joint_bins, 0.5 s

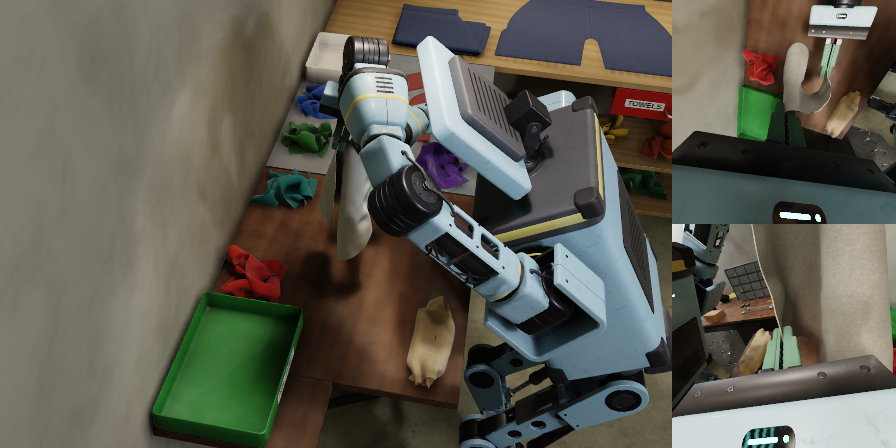R joints 92 47 -62 114 -40 43 -64, 434 -26 209, -17 98 -12, 99 17 1, 2. L joints 160 10 -88 74 -65 103 -22, 492 14 397, 21 0 -98, -98 -1 -21, 2. Torso joints 352. Base. Camera 260 1348 1387, 13 -74 -67, -98 -20 3

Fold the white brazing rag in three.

188 135 106 126 97 154 193 0 123 139 128 131 129 130 121 0 128 128 128 128
